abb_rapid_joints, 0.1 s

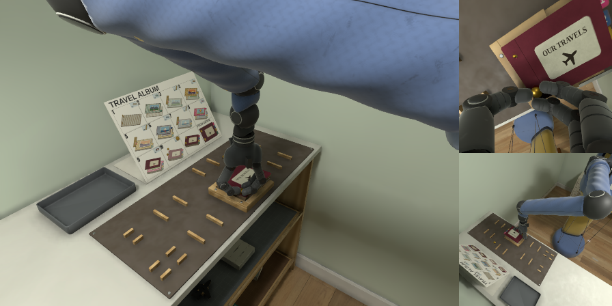R joints 100 6 119 109 59 0 -58, 527 -678 43, 1 0 -100, -81 -59 -1, 3, tips 0 -16 158, 15 15 161, -15 4 157. Torso joints 746. Base. Camera 358 16 633, 24 -81 -53, -96 -29 0
MoveAbsJ [100.0,5.8,118.6,108.8,59.1,-0.3,-58.4], vmax, fine, tool0;
g_MoveTo 3.3;
Set_thumb [0.0,-15.9,157.7];
Set_index [15.2,15.5,160.7];
Set_middle [-15.2,4.3,157.4];
Set_torso [746.2];
Set_base [0.0,0.0,0.0];

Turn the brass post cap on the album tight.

MoveAbsJ [102.3,7.1,121.2,108.9,55.3,1.1,-35.3], vmax, fine, tool0;
g_MoveTo 0.0;
Set_thumb [0.0,-8.9,154.7];
Set_index [15.2,6.2,156.4];
Set_middle [-15.2,3.6,157.1];
